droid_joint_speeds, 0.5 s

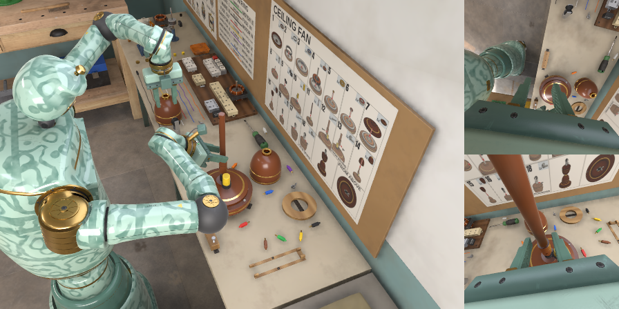R joints 90 16 -92 117 66 -118 -46, 516 3 220, 82 6 -57, 8 -100 0, 40. L joints 124 43 -90 114 157 -123 24, 402 176 342, -1 2 -100, 100 -3 -1, 42. Torso joints 312. Base. Camera 211 -859 1103, 27 67 -70, 93 -38 -1

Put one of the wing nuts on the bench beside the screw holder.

[0.03, 0.00, 0.03, 0.12, 0.15, -0.18, 0.14, 0.64, 0.00, 0.00, 0.00, 0.00, 0.00, 0.00, 0.00, 0.62, 0.000, 0.000, 0.000, 0.000]
